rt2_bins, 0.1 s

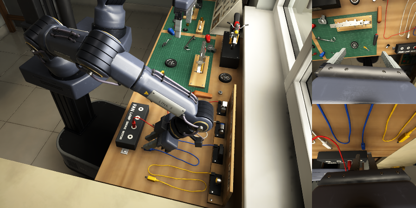R 474 -294 807, -66 -18 -73, 28 -96 -2, 24. L 430 117 1007, 0 0 -100, 0 -100 0, 110. Base. Camera 686 -703 1486, -28 62 -73, 91 41 0

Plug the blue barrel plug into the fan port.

0 128 128 128 128 128 128 200 128 128 128 128 128 128 0 128 128 128
